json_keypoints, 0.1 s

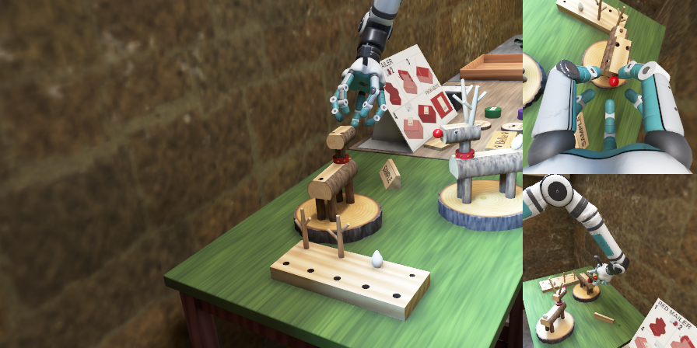R 583 0 218, -9 71 -70, 85 -31 -42, 52, tips 0 -35 147, 32 -11 146, 20 27 146, -20 27 146, -32 -11 146. Base. Camera 32 999 544, 61 -70 -36, -78 -61 -13
{"arm": {"points": [594.3, -84.9, 302.5, 552.4, 11.1, 233.7, 614.0, -11.2, 203.1], "thumb": [0.0, -34.8, 146.6], "index": [32.0, -10.6, 146.1], "middle": [20.0, 27.3, 146.4], "ring": [-19.7, 27.3, 146.1], "little": [-32.3, -10.7, 146.3]}, "base": [0.0, 0.0, 0.000]}

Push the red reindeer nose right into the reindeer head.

{"arm": {"points": [599.5, -65.8, 318.2, 541.9, 18.7, 240.0, 625.8, -6.3, 207.1], "thumb": [0.0, -45.8, 146.6], "index": [43.5, -14.1, 146.1], "middle": [27.0, 37.3, 146.4], "ring": [-26.7, 37.3, 146.1], "little": [-43.3, -13.7, 146.4]}}
